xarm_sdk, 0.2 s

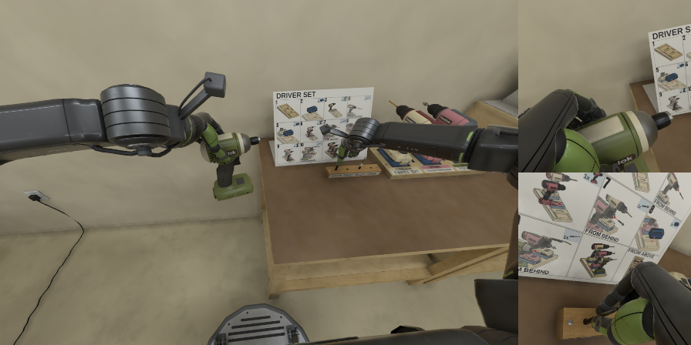R 589 -367 76, 0 1 -100, 87 -49 0, 0, tips 15 39 125, 16 54 126, 7 44 67, -10 41 59, -22 41 54. L 456 44 272, 17 -44 -88, -98 -20 -9, 45, tips 15 -14 124, 21 -75 125, 4 -73 126, -12 -71 121, -27 -83 110. Base. Camera 105 -8 539, 70 -6 -71, -9 -100 0
right.set_servo_cartesian([588.7, -366.9, 76.4, -179.9, -0.3, 60.5])
right.set_gripper_position(0)
right.move_thumb(15.0, 38.7, 124.7)
right.move_index(16.1, 54.2, 126.2)
right.move_middle(6.6, 43.9, 66.7)
right.move_ring(-10.0, 41.3, 59.3)
right.move_little(-21.6, 40.6, 53.9)
left.set_servo_cartesian([455.9, 44.3, 272.4, -174.4, -27.4, -81.1])
left.set_gripper_position(397)
left.move_thumb(15.0, -14.0, 124.4)
left.move_index(20.9, -74.8, 125.4)
left.move_middle(3.5, -73.0, 125.5)
left.move_ring(-12.4, -71.2, 121.4)
left.move_little(-27.3, -83.0, 109.7)
base.move(0.0, 0.0, 0.0)

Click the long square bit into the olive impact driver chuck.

right.set_servo_cartesian([588.2, -371.3, 105.0, -179.1, -0.5, 60.5])
right.move_thumb(15.6, 46.3, 122.5)
right.move_index(17.2, 46.3, 123.8)
right.move_middle(6.6, 43.9, 66.5)
right.move_ring(-10.4, 41.6, 59.0)
right.move_little(-21.1, 40.6, 54.2)
left.set_servo_cartesian([455.0, 44.8, 275.5, -174.4, -27.5, -81.1])
left.set_gripper_position(268)
left.move_thumb(20.1, -61.0, 107.3)
left.move_index(20.3, -49.2, 118.2)
left.move_middle(4.1, -58.4, 121.2)
left.move_ring(-12.0, -64.3, 119.9)
base.move(0.0, -0.1, 0.0)
